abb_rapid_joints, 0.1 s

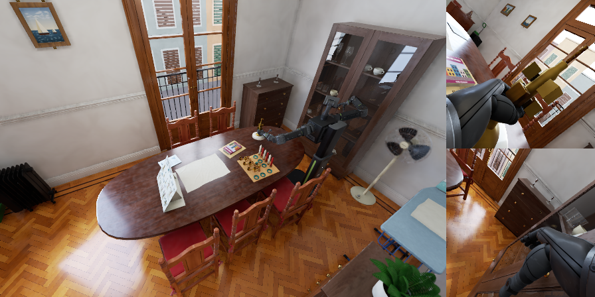R joints 58 134 -68 90 -42 61 133, 217 -642 344, 0 0 -100, 100 0 0, 81, tips 13 -10 103, 18 89 104, 3 90 105, -11 90 102, -24 88 86. L joints 55 85 -93 113 130 53 42, 532 407 211, 89 -46 -2, -46 -89 -1, 0, tips 12 -42 101, 18 -43 105, 4 -39 104, -10 -42 101, -23 -50 91. Torso joints 706. Base. Camera -795 1778 1497, 63 -41 -66, -52 -85 3
T_ROB_R: MoveAbsJ [58.4,134.2,-67.7,90.3,-42.4,61.2,133.0], vmax, fine, tool0;
T_ROB_R: g_MoveTo 80.6;
T_ROB_R: Set_thumb [12.5,-10.4,103.3];
T_ROB_R: Set_index [17.7,89.0,104.3];
T_ROB_R: Set_middle [3.3,89.6,105.3];
T_ROB_R: Set_ring [-10.5,89.9,102.2];
T_ROB_R: Set_little [-23.6,87.9,85.7];
T_ROB_L: MoveAbsJ [54.8,84.7,-93.1,112.9,130.2,52.8,42.2], vmax, fine, tool0;
T_ROB_L: g_MoveTo 0.0;
T_ROB_L: Set_thumb [12.0,-42.2,100.7];
T_ROB_L: Set_index [17.6,-42.6,104.5];
T_ROB_L: Set_middle [3.7,-39.2,104.2];
T_ROB_L: Set_ring [-10.0,-42.1,101.0];
T_ROB_L: Set_little [-23.2,-50.0,91.1];
Set_torso [705.7];
Set_base [0.0,0.0,0.0];

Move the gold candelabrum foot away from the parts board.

T_ROB_R: MoveAbsJ [58.7,134.2,-68.1,90.1,-42.3,61.3,132.6], vmax, fine, tool0;
T_ROB_L: MoveAbsJ [54.9,84.6,-93.0,113.0,131.3,52.2,40.8], vmax, fine, tool0;
T_ROB_L: Set_thumb [19.3,-74.2,75.0];
T_ROB_L: Set_index [15.4,-20.3,91.4];
T_ROB_L: Set_middle [4.4,-28.4,97.6];
T_ROB_L: Set_ring [-9.5,-38.7,99.6];
T_ROB_L: Set_little [-23.2,-50.6,91.1];
